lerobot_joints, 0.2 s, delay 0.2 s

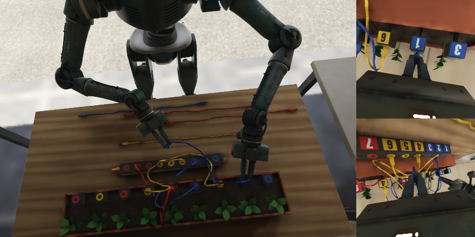R joints 39 30 -67 108 8 -48 47, 514 -2 949, 73 47 -50, -54 84 0, 11. L joints 61 49 -76 83 31 -28 50, 671 266 979, 84 -18 -51, 21 98 0, 11. Torso joints 471. Base. Camera 752 58 1729, -40 -1 -92, 8 100 -4
{"right_j1.pos": 38.7, "right_j2.pos": 29.8, "right_j3.pos": -66.5, "right_j4.pos": 107.6, "right_j5.pos": 7.6, "right_j6.pos": -48.0, "right_j7.pos": 46.8, "right_grip.pos": 10, "left_j1.pos": 60.9, "left_j2.pos": 49.1, "left_j3.pos": -76.2, "left_j4.pos": 83.2, "left_j5.pos": 30.6, "left_j6.pos": -28.4, "left_j7.pos": 49.6, "left_grip.pos": 10, "t1.pos": 471.3, "forward.pos": 0.0, "left.pos": 0.0, "turn_left.pos": 0.0}

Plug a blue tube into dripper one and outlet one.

{"right_j1.pos": 39.1, "right_j2.pos": 29.5, "right_j3.pos": -66.6, "right_j4.pos": 107.0, "right_j5.pos": 8.2, "right_j6.pos": -47.9, "right_j7.pos": 46.6, "right_grip.pos": 0, "left_j1.pos": 60.4, "left_j2.pos": 47.4, "left_j3.pos": -78.1, "left_j4.pos": 80.2, "left_j5.pos": 33.1, "left_j6.pos": -28.3, "left_j7.pos": 48.1, "left_grip.pos": 0, "t1.pos": 470.0, "forward.pos": 0.0, "left.pos": 0.2, "turn_left.pos": 0.0}
